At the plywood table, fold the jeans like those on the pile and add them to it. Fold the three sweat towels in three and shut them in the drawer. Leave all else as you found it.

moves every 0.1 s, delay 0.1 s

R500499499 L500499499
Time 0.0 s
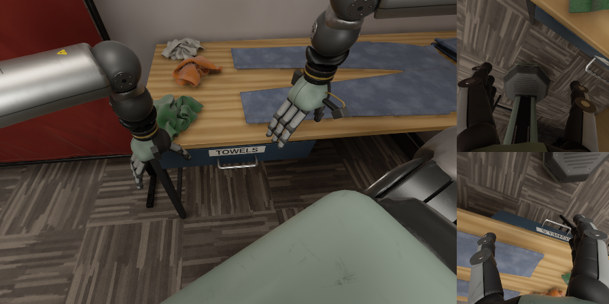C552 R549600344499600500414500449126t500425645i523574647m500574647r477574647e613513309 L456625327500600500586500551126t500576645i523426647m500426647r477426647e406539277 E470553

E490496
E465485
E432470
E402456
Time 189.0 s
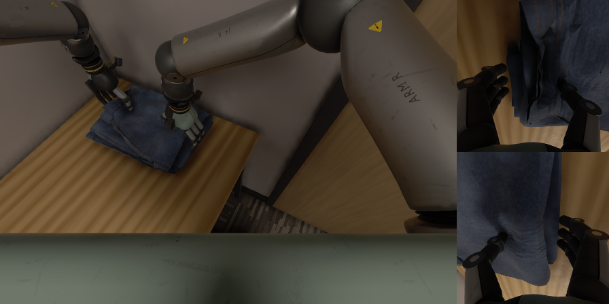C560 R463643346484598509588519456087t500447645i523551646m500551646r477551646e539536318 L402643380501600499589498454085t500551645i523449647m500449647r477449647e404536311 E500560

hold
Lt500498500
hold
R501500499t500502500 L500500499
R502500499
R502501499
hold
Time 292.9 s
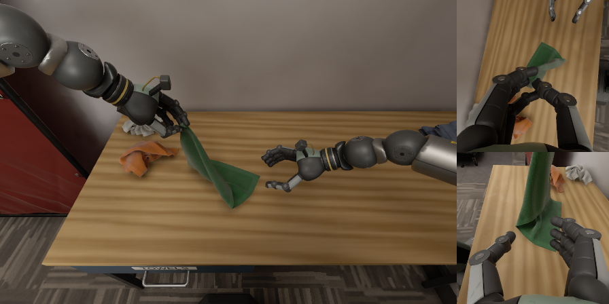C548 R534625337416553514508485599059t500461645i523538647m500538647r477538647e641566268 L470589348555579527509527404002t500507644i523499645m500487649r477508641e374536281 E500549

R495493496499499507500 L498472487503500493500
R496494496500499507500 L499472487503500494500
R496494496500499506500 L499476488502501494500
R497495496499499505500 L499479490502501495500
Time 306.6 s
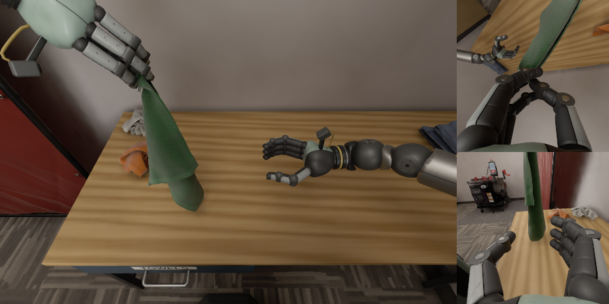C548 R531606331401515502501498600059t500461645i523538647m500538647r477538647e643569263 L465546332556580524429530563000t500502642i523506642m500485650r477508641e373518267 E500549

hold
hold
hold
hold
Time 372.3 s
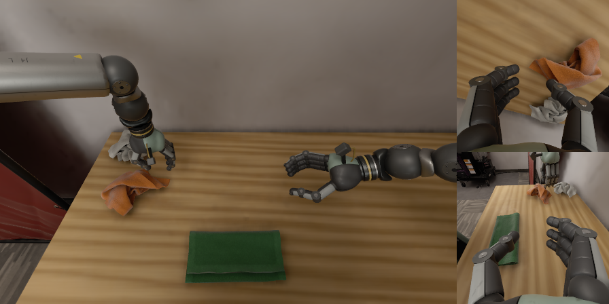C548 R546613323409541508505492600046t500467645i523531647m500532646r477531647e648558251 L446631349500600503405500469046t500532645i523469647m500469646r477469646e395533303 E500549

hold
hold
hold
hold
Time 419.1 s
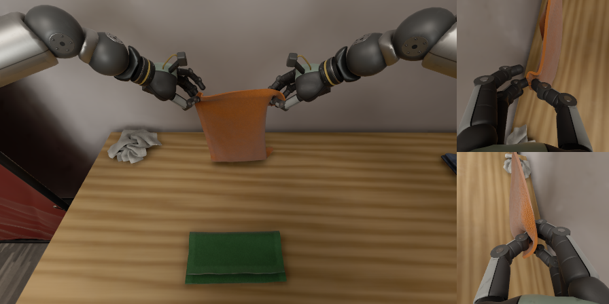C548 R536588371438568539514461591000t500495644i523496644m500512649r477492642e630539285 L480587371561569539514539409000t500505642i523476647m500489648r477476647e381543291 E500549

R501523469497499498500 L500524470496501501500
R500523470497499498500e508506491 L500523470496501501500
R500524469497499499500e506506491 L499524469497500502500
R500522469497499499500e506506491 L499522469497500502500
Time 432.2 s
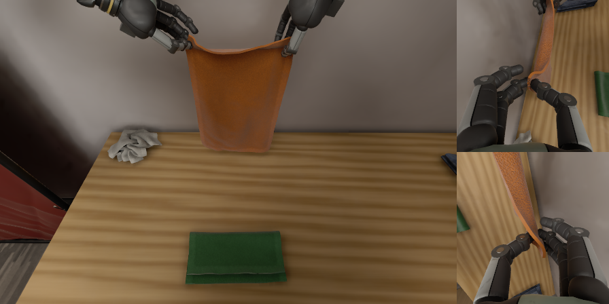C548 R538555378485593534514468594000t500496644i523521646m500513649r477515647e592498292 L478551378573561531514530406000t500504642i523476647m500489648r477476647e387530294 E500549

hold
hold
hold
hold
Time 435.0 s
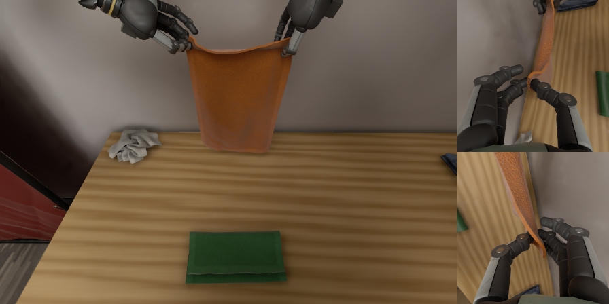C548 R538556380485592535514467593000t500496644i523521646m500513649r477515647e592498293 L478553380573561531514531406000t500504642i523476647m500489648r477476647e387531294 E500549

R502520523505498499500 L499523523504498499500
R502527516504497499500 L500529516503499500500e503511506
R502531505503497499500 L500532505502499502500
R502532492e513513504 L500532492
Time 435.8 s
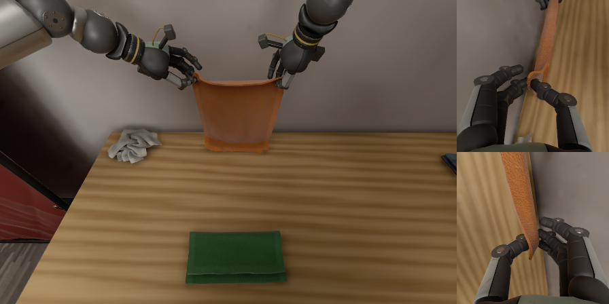C548 R538580381484591539507462592000t500497644i523521646m500513649r477515647e599508297 L478578380571562535515534407000t500504642i523476647m500489648r477476647e384542294 E500549

R501524471496498502500 L500524471496501502500
R501523471496498502500 L500523471496501502500
R501522471496499502500 L500523470497502502500
R501522471496498501500e513509496 L500523470497502502500
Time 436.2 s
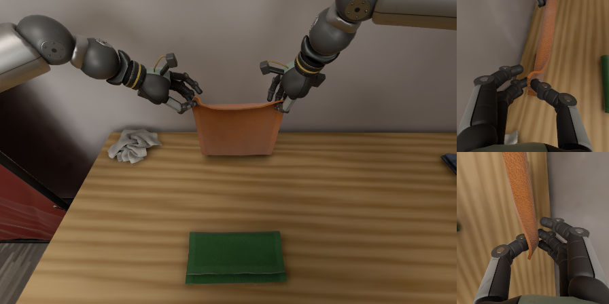C548 R538591368481592533506467594000t500497644i523521646m500513649r477515647e607513295 L478589368569565530513530405000t500504642i523476647m500489648r477476647e379546289 E500549

R501522472497498501500e511508496 L500522471496501501500
R500522471497498502500e511510497 L500523471496501501500
R501523471496499502500 L500523470497501502500
R501523471496499502500 L500522470497501502500
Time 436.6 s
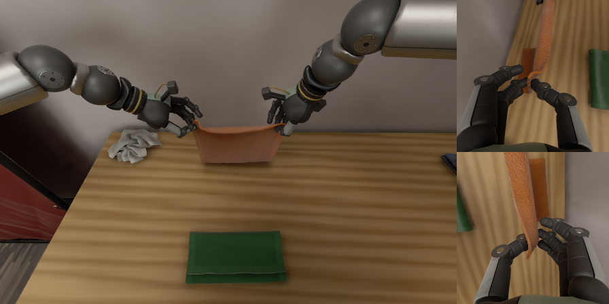C548 R538601356478593528504472596000t500497644i523521646m500513649r477515647e614517293 L478600355569568526511525404000t500504642i523476647m500489648r477476647e374550285 E500549

R500522471496498502500 L501522471496502502500e495505494
R501521471495498501500 L500522470495502501500e495503493
R501521469494499500500 L500521469495502501500
R500520469494499500500 L500521469494502502500
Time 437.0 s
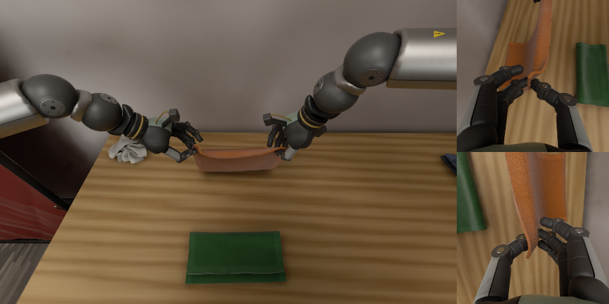C548 R538612343476595521502479598000t500497644i523521646m500513649r477515647e618523292 L478610342568571520508519402000t500504642i523476647m500489648r477476647e371553280 E500549

R500521469494499500500 L500521469494503502500
R501521469493500500500 L500520469494503501500
R501521469493500500500e503508500 L500520469494502501500
R501521469494499500500e500507501 L500521469494502502500e497505496
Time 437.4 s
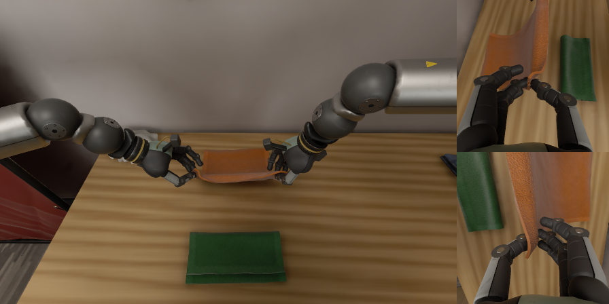C548 R538622330475596512502488599000t500497644i523521646m500513649r477515647e621528292 L478620329567574511504511401000t500504642i523476647m500489648r477476647e369556277 E500549

R500519470494499500500 L500520470495502502500
R501517473494499500500 L500517474495502501500
R501515477495499500500e502514503 L500515477496502501500
R500511483497499500500e505516502 L500511483497501501500
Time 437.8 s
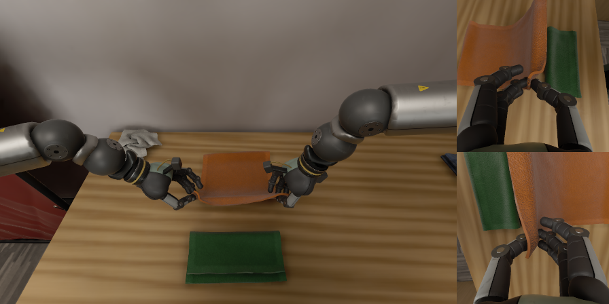C548 R539630318476597503500497600000t500497644i523521646m500513649r477515647e622531293 L478628317565576503501503400000t500504642i523476647m500489648r477476647e368558275 E500549

R500508488498500500500e504517502 L500508487497501501500
R500504493 L500504493
R501501497499500500500
L500499499
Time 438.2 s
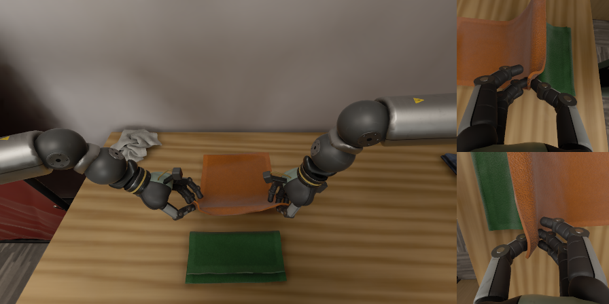C548 R538633313476597500500500600000t500497644i523521646m500513649r477515647e623537293 L478631312565576500500500400000t500504642i523476647m500489648r477476647e368559275 E500549

R500499499
hold
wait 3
R501501505499500500500 L501501505499500501500
R501503512497499500500 L501504513497501501500
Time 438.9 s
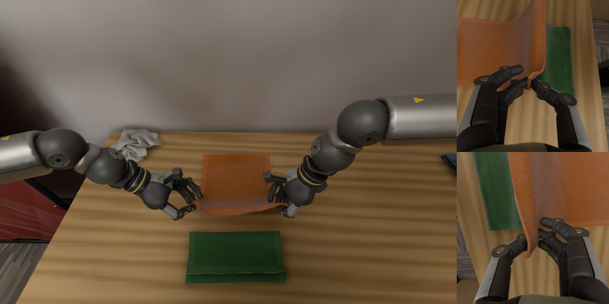C548 R539633314475597500500500600000t500497644i523521646m500513649r477515647e623537293 L478631312564576500500499400000t500504642i523476647m500489648r477476647e368559275 E500549

R501506519495499500500 L501506521496502502500
R501508524494499500500 L501508525494502503500
R501510526493499500500 L502510527494502504500
R501511526493499500500 L502511526494502504500e523497530
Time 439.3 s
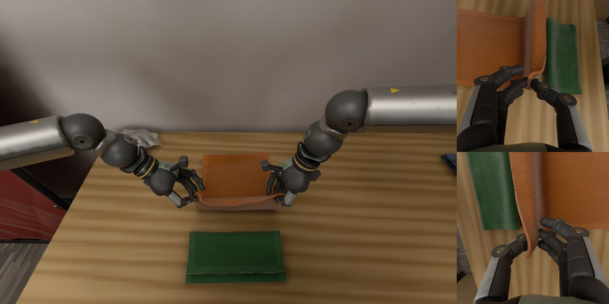C548 R539636323476597491498509600000t500497644i523521646m500513649r477515647e620538297 L478635322562578492498492400000t500504642i523476647m500489648r477476647e373560283 E500549

R501513525493499500500 L501513525494503504500
R502515523494500499500 L501514525494503504500
R502517522494500498500 L502517523494502504500
R502518522493499498500 L502518521494502504500
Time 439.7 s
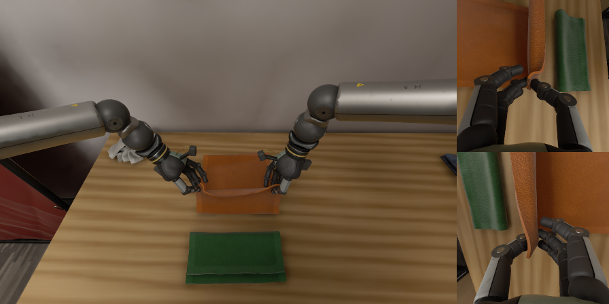C548 R539643334477595481497519598000t500497644i523521646m500513649r477515647e611542304 L479641333557580482494482402000t500504642i523476647m500489648r477476647e384560295 E500549

R501520520493499498500 L501520520494502504500
R501521518494499499500 L501521518494502504500
R501519514495499499500e474519513 L501520514495502503500
R501517510496499499500 L501517510496502503500e528503517
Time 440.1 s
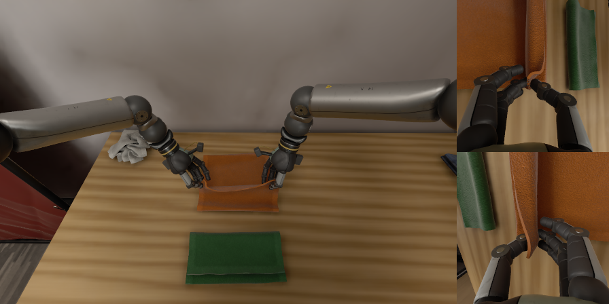C548 R540652342479593470496530595000t500497644i523521646m500513649r477515647e599547311 L479651342551581472492472404000t500504642i523476647m500489649r477476647e397562305 E500549

R500513507497500499500 L500513507497501503500
R500508505498500499500 L501508505498500502500
R500505501 L500505501
L500501500500500500500
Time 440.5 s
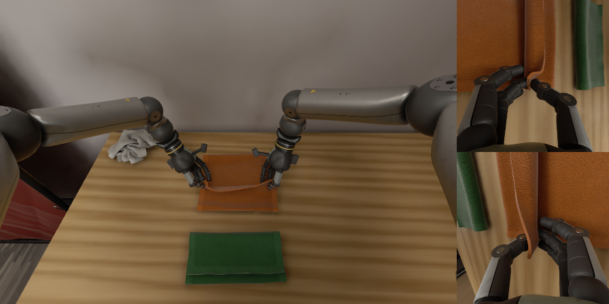C548 R540658345481592465496535594000t500497644i523521646m500513649r477515647e591552315 L479656345549581467492467406000t500504642i523476647m500489649r477476647e406564310 E500549

R500499499500500500500 L500499499
hold
hold
R501499499
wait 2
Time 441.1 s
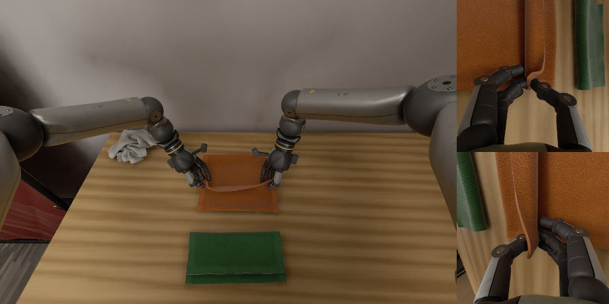C548 R540658345481592465496535594000t500497644i523521646m500513649r477515647e591552315 L479656345549581467492467406000t500504642i523476647m500489649r477476647e406564311 E500549

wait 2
R500500498 L500500495
L500500491
R500500497 L500500489
R500500497 L499500490
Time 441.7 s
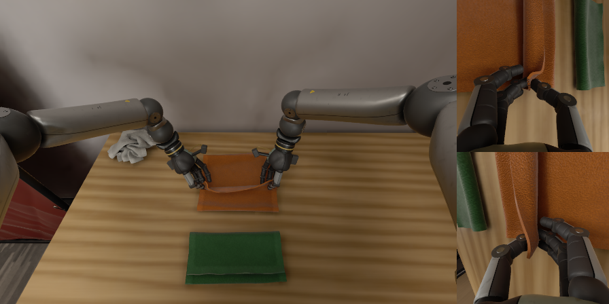C548 R540658345481592465496535594000t500497644i523521646m500513649r477515647e591553315 L479657344549581467492467406000t500504642i523476647m500489649r477476647e405564310 E500549

L500500494
hold
L500499499
hold
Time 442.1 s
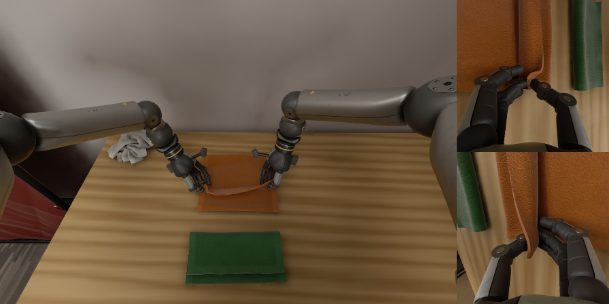C548 R540658345481592465496535594000t500497644i523521646m500513649r477515647e591553315 L479657341549581467492467406000t500504642i523476647m500489649r477476647e403565309 E500549

Rt500499499i500490500m500497497r500496500 Lt500507501i500509500m500499497r500509500
R501499499501500500500t500484501i500493500m500501496r500499500 L500498500501500501500t500521503i500506500m500491497r500505500
R501499501503500499500t500478501i500498500m500504495r500504500 L500498501502500502500t500527504i500501500m500487497r500501500
R500498502504500499500t500473501i500506500m500508496r500509500 L501498502504500502500t500526502i500494500m500485499r500493500
R500498503505501499500t500483500i500510500m500512500r500511500 L501497504505500503500t500515501i500490500m500488501r500490500
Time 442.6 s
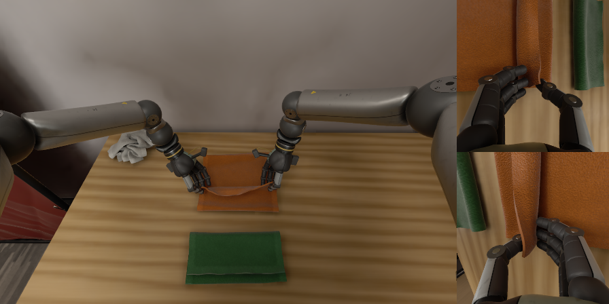C548 R540658345481592467496533594009t500487644i523515646m500514646r477514647e592552315 L479657342548582468492468406018t500518644i523481647m500482646r477481647e403564309 E500549

R500498505506501499500t500490500i500512500m500512502r500512500 L500497505505500504500t500506500
R500498506506500499500m500509502r500509500 L501497506505499504500t500501500m500497501
R500498509506500499500 L501498509505499504500t500499500
R500499512505501498500 L501499512505500505500
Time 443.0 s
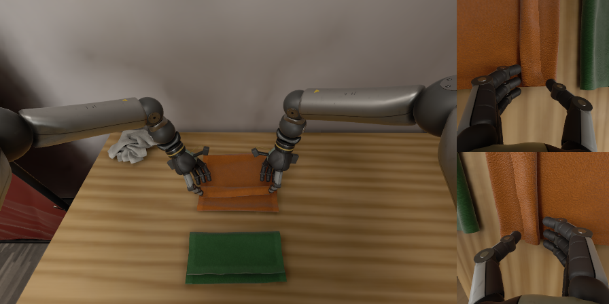C548 R540658348482595475497525597039t500470645i523527647m500527646r477527647e594551314 L479656344543587475494475403043t500532645i523472647m500471647r477472647e403562309 E500549

R500499514505501498500 L502499513505500505500
R500499514505500498500 L502499514505499505500
R500499514505500498500 L502499514505499505500
R499499513505500498500 L502499514505500505500
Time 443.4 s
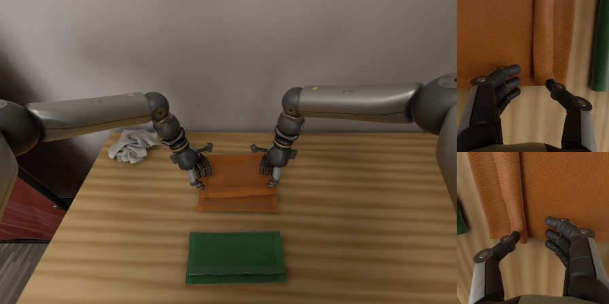C548 R540658354485597482499518598041t500470645i523529647m500529647r477529647e592551315 L480656351537591481496481402042t500531645i523471647m500471647r477471647e407561311 E500549

R500499512504500498500 L501499512505500504500
R500499510504500499500 L502499510504500503500e511495504
R500499507503500499500 L501499508503499503500
R500498505502500499500 L501499505
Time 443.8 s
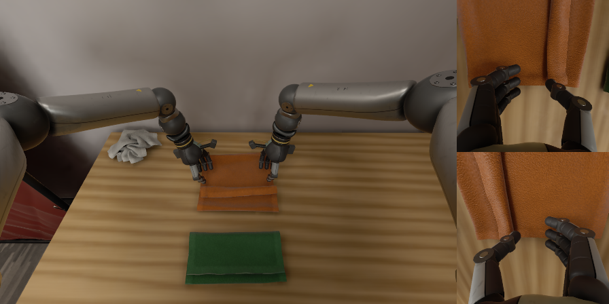C548 R540657360487598488499512599042t500470645i523529647m500529647r477529647e590550315 L480656357532594488497488401042t500531645i523471647m500471647r477471647e412558313 E500549

L500499502501500501500
hold
hold
hold
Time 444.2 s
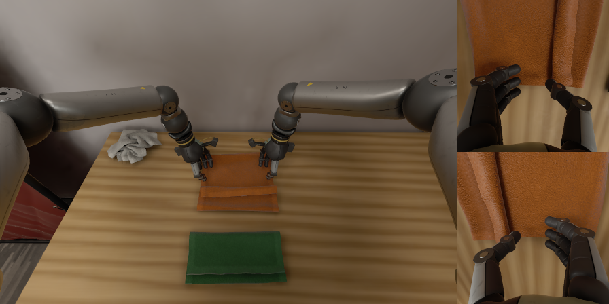C548 R540657362488599490499510599042t500470645i523529647m500529647r477529647e589550316 L480656359529595489498489401042t500531645i523471647m500471647r477471647e413557314 E500549

R500498495502500501500 L501498495502500500500
R500497491504500502500 L502497491504500500500
R499494487506501502500e519494493 L503495488506499501500
R499492484508501503500 L505494485508498501500
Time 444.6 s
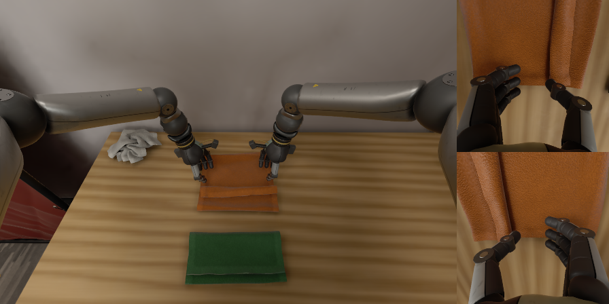C548 R540657360487599494499506600042t500470645i523529647m500529647r477529647e593550314 L481655356529595493498493400042t500531645i523471647m500471647r477471647e411557313 E500549

R499492483508500503500 L505494484509498501500
R498494482508500504500 L505495483509499501500
R498495483509501504500 L505496484509499501500
R498496483509501504500 L505498484509498501500
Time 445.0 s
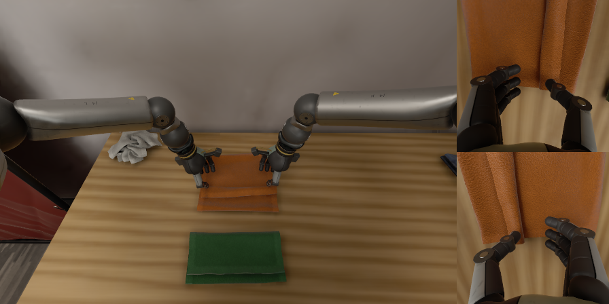C548 R539654353482598507500493600042t500470645i523529647m500529647r477529647e604548309 L483654350527596507501507400042t500531645i523471647m500471647r477471647e404557310 E500549

R497499483509501504500 L506500483509499501500
R496503482509500504500 L506502483509499501500
R496505483510500504500 L506504483510499501500
R497505485510501504500e514508489 L506505484510499501500e501503501
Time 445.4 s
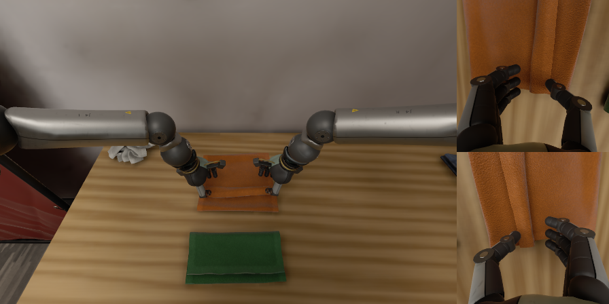C548 R537654346476595521502479598042t500470645i523529647m500529647r477529647e614551303 L486654344525594521503521402042t500531645i523471647m500471647r477471647e401558309 E500549

R498509489507501503500 L504509489507499500500
R498512496503500502500 L502512496503499500500
R499512504501500501500 L500512503
R500509510 L500509509
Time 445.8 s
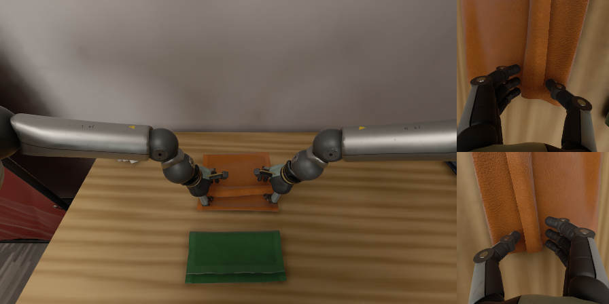C548 R536658344473592529504471596042t500470645i523529647m500529647r477529647e618554300 L487658341524593529504529404042t500531645i523471647m500471647r477471647e402560309 E500549

R499505513 L500504513
R499501515 L500501515
R500498516 L500499516
R500498516e493497507 L500499516
